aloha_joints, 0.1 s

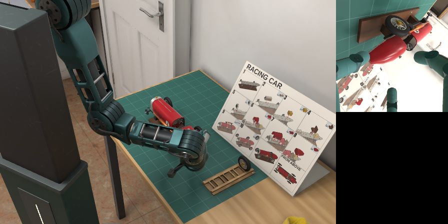R joints 86 7 88 26 -97 -118, 269 -267 127, 79 42 -44, 28 38 88, 78, tips 0 -48 152, 41 24 153, -41 24 153. Torso joints 785. Base. Camera -577 -641 997, 69 37 -62, 47 -88 -2
[1.493, 0.119, 1.533, 0.447, -1.692, -2.066, 0.53, 0.000, -0.048, 0.152, 0.041, 0.024, 0.153, -0.041, 0.024, 0.153, 0.785, 0.000, 0.000, 0.000]

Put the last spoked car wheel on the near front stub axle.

[1.494, 0.106, 1.549, 0.456, -1.701, -1.674, 0.54, 0.000, -0.047, 0.152, 0.041, 0.024, 0.153, -0.041, 0.024, 0.153, 0.785, 0.000, 0.000, 0.000]
